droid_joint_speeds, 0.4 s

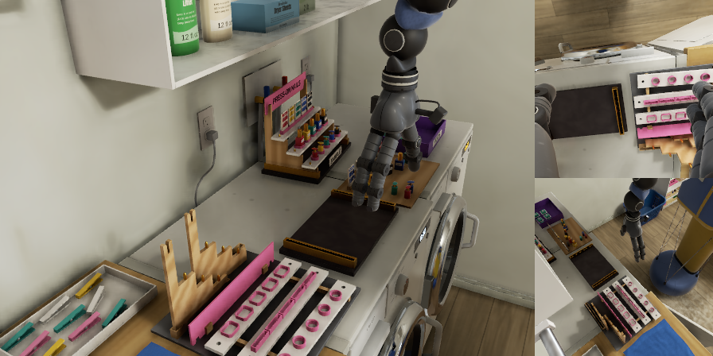R joints 122 10 -115 105 -64 26 94, 688 96 271, 0 0 -100, 0 100 0, 152, tips 0 -92 177, 15 90 178, -15 90 178. Torso joints 737. Camera 289 875 720, 60 -66 -46, -75 -66 -4

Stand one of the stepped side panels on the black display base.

[0.00, 0.01, 0.00, 0.01, 0.00, 0.00, 0.00, 0.00, 0.000, 0.000, 0.000, 0.000, 0.000, 0.000, 0.000, 0.000, 0.000, 0.000]
